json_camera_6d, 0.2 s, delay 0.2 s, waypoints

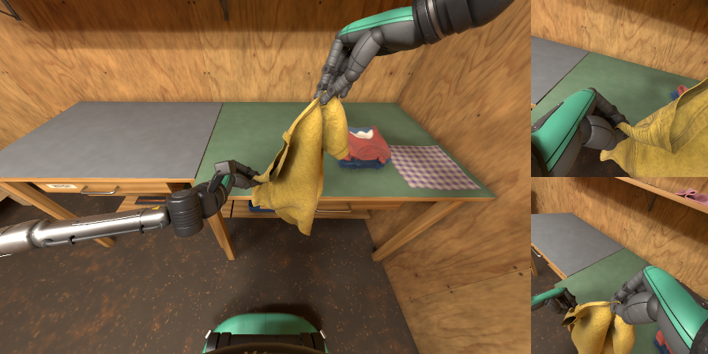R 105 -144 311, -39 63 67, -35 -77 53, 0, tips 17 41 124, 21 53 127, 3 47 125, -12 47 122, -28 49 109. L -23 6 485, 72 17 67, 35 74 -57, 0, tips 15 -37 125, 22 -49 125, 2 -50 126, -13 -47 122, -28 -49 110. Base. Head 0 40. Camera 1294, 0 -68 -74
{"right": {"position": [0.105, -0.144, 0.311], "rotation": [-0.852, 0.033, -0.523, -0.355, -0.772, 0.528], "gripper": 0.000, "thumb": [0.017, 0.041, 0.124], "index": [0.021, 0.053, 0.127], "middle": [0.003, 0.047, 0.125], "ring": [-0.012, 0.047, 0.122], "little": [-0.028, 0.049, 0.109]}, "left": {"position": [-0.023, 0.006, 0.485], "rotation": [0.591, -0.648, -0.480, 0.354, 0.743, -0.568], "gripper": 0.000, "thumb": [0.015, -0.037, 0.125], "index": [0.022, -0.049, 0.125], "middle": [0.002, -0.050, 0.126], "ring": [-0.013, -0.047, 0.122], "little": [-0.028, -0.049, 0.110]}, "base": [0.000, 0.000, 0.000], "head": [0.001, 0.701]}

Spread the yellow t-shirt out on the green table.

{"right": {"position": [0.111, -0.144, 0.321], "rotation": [-0.871, 0.023, -0.490, -0.327, -0.772, 0.546], "gripper": 0.000, "thumb": [0.019, 0.072, 0.109], "index": [0.019, 0.031, 0.116], "middle": [0.005, 0.039, 0.120], "ring": [-0.012, 0.047, 0.122], "little": [-0.028, 0.049, 0.109]}, "left": {"position": [-0.056, -0.022, 0.467], "rotation": [0.725, -0.511, -0.461, 0.201, 0.798, -0.568], "gripper": 0.000, "thumb": [0.019, -0.071, 0.108], "index": [0.018, -0.030, 0.116], "middle": [0.005, -0.040, 0.120], "ring": [-0.013, -0.047, 0.122], "little": [-0.028, -0.049, 0.110]}, "base": [0.000, 0.000, 0.000], "head": [0.001, 0.702]}
